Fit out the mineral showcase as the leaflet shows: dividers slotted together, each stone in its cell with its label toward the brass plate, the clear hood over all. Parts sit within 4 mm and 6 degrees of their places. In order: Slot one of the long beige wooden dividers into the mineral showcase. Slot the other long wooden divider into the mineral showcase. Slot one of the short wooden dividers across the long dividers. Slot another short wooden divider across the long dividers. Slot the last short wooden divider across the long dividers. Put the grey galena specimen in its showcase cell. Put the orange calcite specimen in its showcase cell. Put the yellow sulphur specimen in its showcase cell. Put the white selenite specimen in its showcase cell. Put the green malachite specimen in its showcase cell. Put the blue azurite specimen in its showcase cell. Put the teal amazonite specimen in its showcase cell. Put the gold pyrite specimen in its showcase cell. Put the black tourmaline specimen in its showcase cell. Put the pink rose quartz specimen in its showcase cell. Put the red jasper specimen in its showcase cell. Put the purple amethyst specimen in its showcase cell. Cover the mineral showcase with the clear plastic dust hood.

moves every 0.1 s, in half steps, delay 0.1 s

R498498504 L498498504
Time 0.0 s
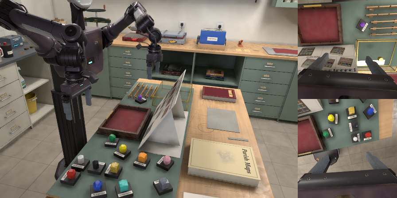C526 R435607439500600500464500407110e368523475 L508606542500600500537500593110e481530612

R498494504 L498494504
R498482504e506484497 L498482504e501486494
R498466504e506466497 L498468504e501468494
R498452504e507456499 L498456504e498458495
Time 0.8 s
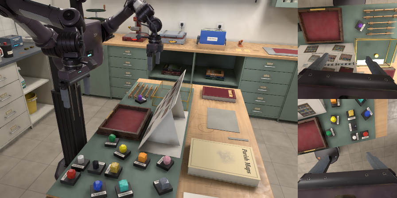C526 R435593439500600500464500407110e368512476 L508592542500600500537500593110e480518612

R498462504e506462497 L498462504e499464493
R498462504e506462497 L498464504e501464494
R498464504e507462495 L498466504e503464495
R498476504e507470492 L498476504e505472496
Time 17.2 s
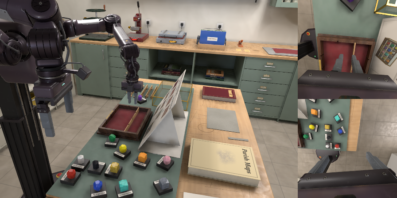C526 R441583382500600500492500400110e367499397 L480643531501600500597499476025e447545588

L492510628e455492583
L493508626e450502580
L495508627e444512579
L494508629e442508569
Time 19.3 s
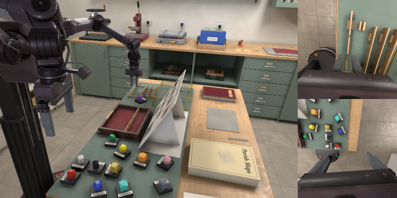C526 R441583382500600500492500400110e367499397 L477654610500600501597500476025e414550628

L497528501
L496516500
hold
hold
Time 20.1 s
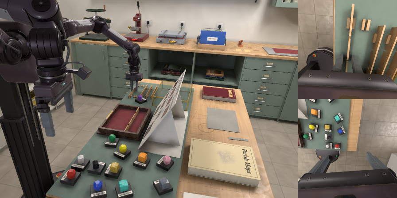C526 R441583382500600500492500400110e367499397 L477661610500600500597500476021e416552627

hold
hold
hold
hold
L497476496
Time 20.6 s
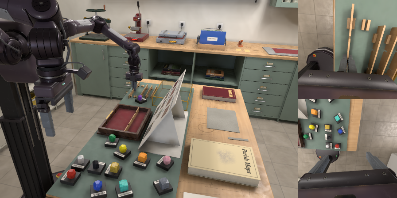C526 R441583382500600500492500400110e367499397 L477661610500600500597500476004e416552627

L497456489
L492450452499500497500
L488456414498500495500
L484468391498500495500
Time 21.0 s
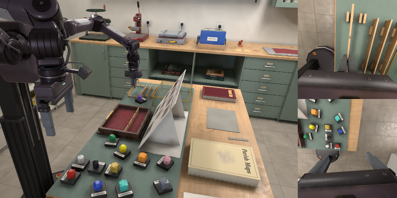C526 R441582382500600500492500400110e367499397 L476653603502600499597498476004e413550629

L485480380497500496500e535490478
L485486378497500496500
L485486378498500495500
L481488380498500495500
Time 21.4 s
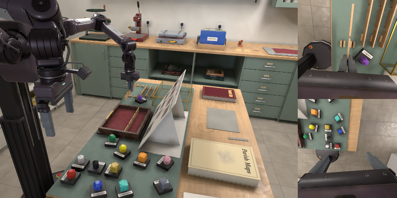C526 R441583382500600500492500400110e367499397 L473648576506600498597494476004e419549625

L483486381496500495500e557498449
L483486381496500495500e560496439
L484486380497500494500e560498432
L484486380498500495500e560500423
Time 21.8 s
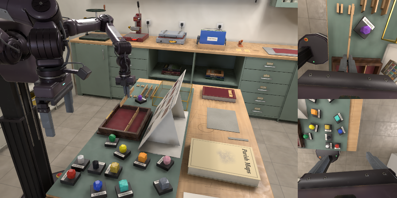C526 R441583382500600500492500400110e367499397 L470646549510599497597490477004e431548615

L485484380498500495500e558502413
L484486382497502494500e550502411
L483492388e542506411
L485504406497500496500e533506413
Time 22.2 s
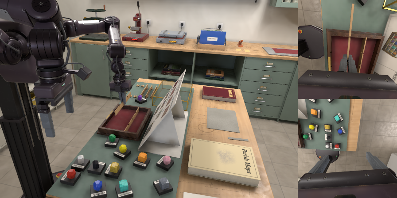C526 R441583382500600500492500400110e367499397 L467643522514599495596485476004e444548596

L489516428497500496500e525516429
L493524462497500496500e512518461
L497526489
L497516501
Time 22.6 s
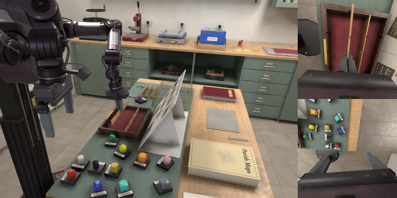C526 R441583382500600500492500400110e367499397 L465647508516598494596483477004e449551581

hold
hold
hold
L500510500
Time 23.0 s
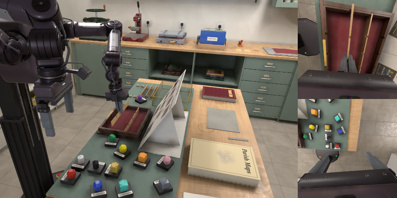C526 R441583382500600500492500400110e367499397 L465648508516598494596483477004e449552581

L500520500
L499518502
L498508504
L495502504500498500500
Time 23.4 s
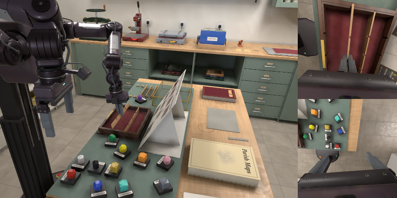C526 R441583382500600500492500400110e367499397 L466652508516598494596483477004e449554580

L494502503498496499500
L497502505
L500502509500500500500
L499502506502500501500
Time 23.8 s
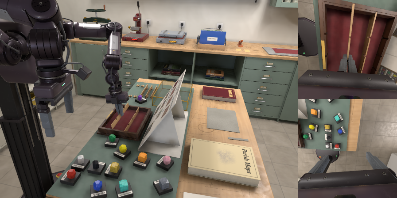C526 R441583382500600500492500400110e367499397 L465653509517598494596482478004e449554581

L498502504
L495502504503502499500
L494502503502504501500
L494504503503502506500
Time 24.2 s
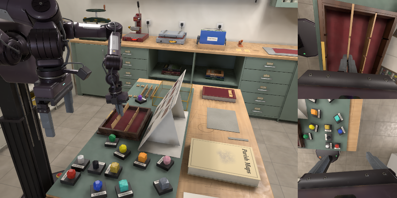C526 R441583382500600500492500400110e367499397 L465653509517598495596482476004e449555581

L495504502506500515500
L497506501506500522500
L498508499507500524500
L498506499
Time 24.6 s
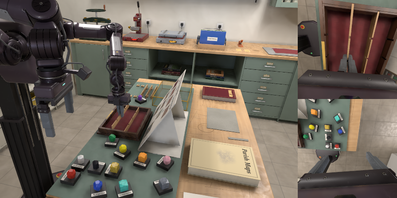C526 R441583382500600500492500400110e367499397 L466654509504600499597495476004e450555577

L498506499501500503500
L498508499
L497506501
L498504499500500500500
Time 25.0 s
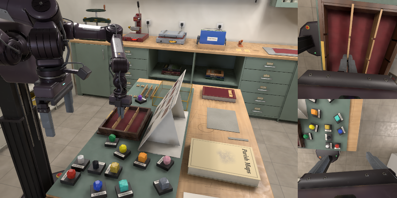C526 R441583382500600500492500400110e367499397 L465656509500600500597500476004e450557575

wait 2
L497498501
hold
L497504501
L498508499
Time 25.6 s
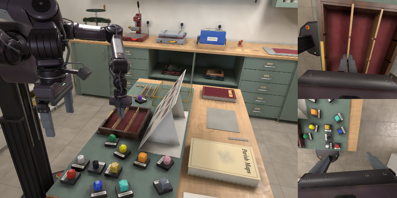C526 R441583382500600500492500400110e367499397 L465656509500600500597500476004e450557574

L498510499
L498506499
hold
L498500499
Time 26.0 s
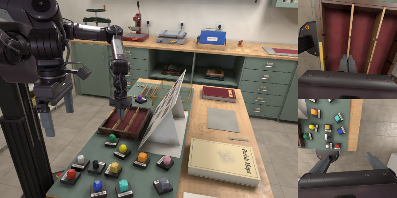C526 R441583382500600500492500400110e367499397 L466658509500600500597500476004e450558574

hold
hold
L498500499500500500510
hold
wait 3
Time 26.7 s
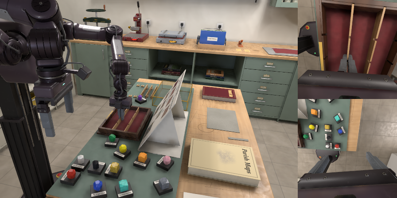C526 R441583382500600500492500400110e367499397 L465658509500600500597500476010e450558574

hold
L498488504
L497468505
L504444514
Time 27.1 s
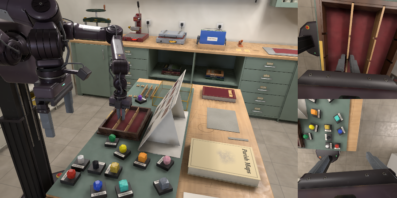C526 R441583382500600500492500400110e367499397 L465657508500600500597500476014e450558574

L512424527e496440525
L526430553e491430541
L539460583e485458558
L547486603e480482566
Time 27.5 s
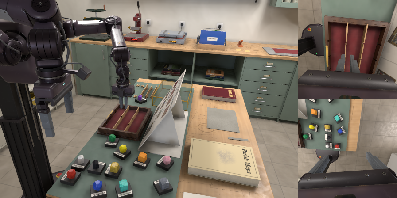C526 R441583382500600500492500400110e367499397 L470643517500600500597500476014e449546580

L552498610e477488563
L553502608
L552500606
L550500605
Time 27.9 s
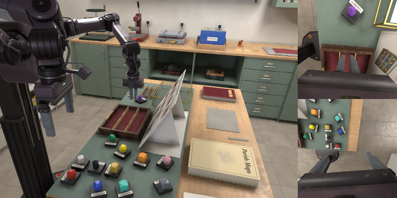C526 R441583382500600500492500400110e367499397 L482642541500600500597500476014e444543595

L549502606
L549502606
L551500607e488496518
L553500608e493494510
